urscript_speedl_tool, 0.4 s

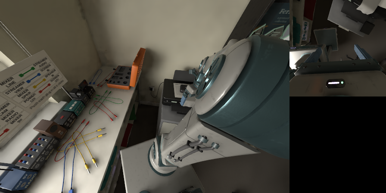R 272 442 355, 0 100 0, 95 0 32, 110. Base. Camera 726, 0 75 66, 100 0 0

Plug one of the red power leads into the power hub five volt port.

speedl(in_tool([0.000, 0.000, 0.000, 0.00, 0.00, 0.00]), a=5)
rq_move(0)
set_base([0.091, 0.010, 0.575])
